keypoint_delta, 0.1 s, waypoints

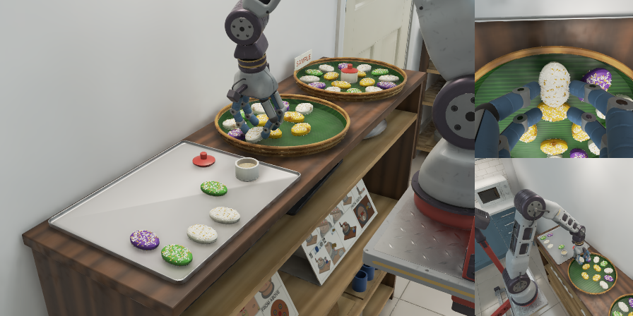R 37 498 1107, 10 98 15, -83 -1 56, 31, tips 18 -22 146, 18 25 147, -18 24 146, -18 -23 146. Camera 544, -1 46 89, 100 3 0

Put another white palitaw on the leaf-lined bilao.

R500505500496500502503500497t500501500i500498500m500502500r500500500
